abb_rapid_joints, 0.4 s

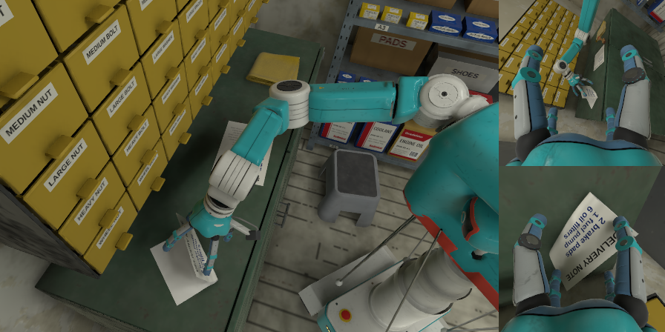R joints 65 51 -42 87 61 -88 47, 611 -287 884, 39 1 -92, 92 -10 39, 122, tips 0 -68 124, 64 0 127, 0 67 125, -64 0 127. L joints 45 18 6 97 -72 93 -151, 446 106 1044, -20 -98 -7, -92 21 -32, 126, tips 0 73 123, 73 0 123, 0 -73 123, -73 0 123. Torso joints 348. Camera 666 -7 1545, -30 -50 -81, -89 45 4
T_ROB_R: MoveAbsJ [64.6,51.0,-42.3,87.5,60.6,-88.0,46.8], vmax, fine, tool0;
T_ROB_R: g_MoveTo 122.3;
T_ROB_R: Set_thumb [0.0,-68.4,124.2];
T_ROB_R: Set_index [63.9,0.0,127.2];
T_ROB_R: Set_middle [0.0,67.3,125.0];
T_ROB_R: Set_ring [-63.9,0.0,127.2];
T_ROB_L: MoveAbsJ [45.0,17.8,6.3,97.2,-72.1,93.3,-151.3], vmax, fine, tool0;
T_ROB_L: g_MoveTo 126.1;
T_ROB_L: Set_thumb [0.0,72.7,123.1];
T_ROB_L: Set_index [72.8,0.0,123.1];
T_ROB_L: Set_middle [0.0,-72.8,123.1];
T_ROB_L: Set_ring [-72.8,0.0,123.1];
Set_torso [348.0];

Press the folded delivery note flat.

T_ROB_R: MoveAbsJ [65.2,48.6,-39.6,83.6,58.4,-88.4,60.1], vmax, fine, tool0;
T_ROB_R: g_MoveTo 126.1;
T_ROB_R: Set_thumb [0.0,-70.4,123.2];
T_ROB_R: Set_index [71.0,0.0,123.2];
T_ROB_R: Set_middle [0.0,70.3,123.0];
T_ROB_R: Set_ring [-70.9,0.0,123.3];
